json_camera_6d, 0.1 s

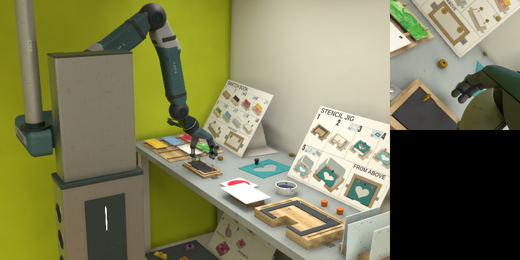R 32 109 1947, 2 97 24, 85 -14 50, 68, tips 15 5 124, 21 88 125, 4 88 125. Base. Camera 683, 0 -96 -27
{"arm": {"position": [0.032, 0.109, 1.947], "rotation": [-0.521, -0.195, 0.831, 0.853, -0.137, 0.503], "gripper": 0.068, "thumb": [0.015, 0.005, 0.124], "index": [0.021, 0.088, 0.125], "middle": [0.004, 0.088, 0.125]}, "base": [0.000, 0.000, 0.000]}

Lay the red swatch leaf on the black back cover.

{"arm": {"position": [0.043, 0.089, 1.984], "rotation": [-0.544, -0.210, 0.813, 0.839, -0.145, 0.524], "gripper": 0.068, "thumb": [0.015, 0.006, 0.124], "index": [0.021, 0.088, 0.125], "middle": [0.004, 0.088, 0.125]}, "base": [0.000, 0.000, 0.000]}
